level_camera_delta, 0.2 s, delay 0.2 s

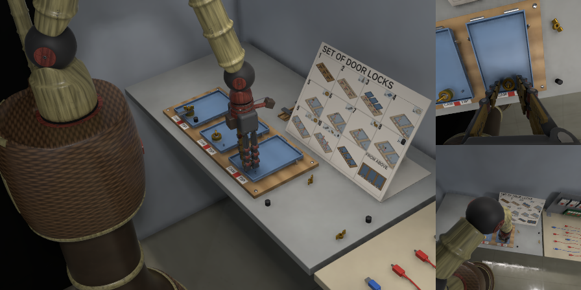R -26 1083 1347, 0 100 0, 39 0 -92, 41. Base. Camera 1959, -6 61 79, 99 10 0

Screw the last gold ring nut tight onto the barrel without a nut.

R499500499499394499500
